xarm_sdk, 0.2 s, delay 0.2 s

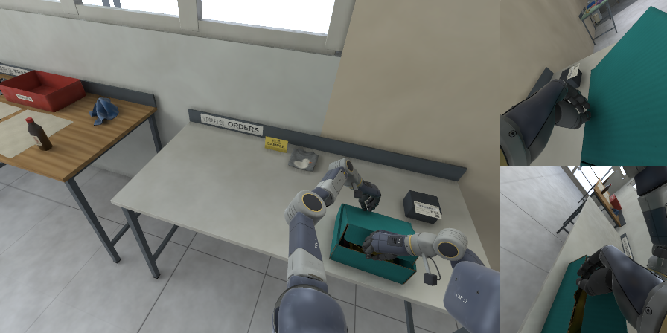R 455 4 146, 17 9 -98, 7 99 11, 3, tips 15 38 124, 21 56 126, 4 56 126, -12 57 122, -28 58 109. L 683 14 134, -2 -20 -98, -35 92 -18, 3, tips 15 -38 124, 21 -56 126, 4 -56 125, -13 -56 122, -27 -59 109. Base. Camera -106 276 923, 72 22 -66, 32 -95 4
right.set_servo_cartesian([455.4, 4.3, 145.7, 173.8, 9.6, 174.8])
right.set_gripper_position(26)
right.move_thumb(15.3, 37.7, 124.2)
right.move_index(20.8, 55.6, 125.5)
right.move_middle(4.2, 55.5, 125.7)
right.move_ring(-12.4, 56.7, 121.9)
right.move_little(-28.4, 58.0, 109.1)
left.set_servo_cartesian([683.0, 13.6, 134.2, -169.8, -5.0, -160.0])
left.set_gripper_position(23)
left.move_thumb(15.3, -38.4, 124.0)
left.move_index(21.2, -55.9, 125.7)
left.move_middle(4.0, -56.0, 125.1)
left.move_ring(-12.7, -56.5, 121.6)
left.move_little(-27.3, -58.6, 109.0)
base.move(0.0, 0.0, 0.0)

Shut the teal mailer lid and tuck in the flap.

right.set_servo_cartesian([454.0, 3.8, 134.1, 173.9, 9.5, 174.9])
right.move_thumb(15.3, 37.6, 124.3)
right.move_index(20.6, 55.5, 125.5)
right.move_middle(4.2, 55.7, 125.8)
right.move_ring(-12.4, 57.5, 121.9)
right.move_little(-32.0, 57.8, 109.1)
left.set_servo_cartesian([681.4, 14.0, 127.1, -170.1, -5.2, -160.1])
left.set_gripper_position(113)
left.move_thumb(17.3, -28.0, 127.0)
left.move_index(21.2, -55.5, 125.5)
left.move_middle(4.1, -56.4, 124.2)
left.move_ring(-12.7, -56.7, 121.6)
left.move_little(-27.4, -58.7, 109.0)
base.move(-0.1, 0.0, 0.0)
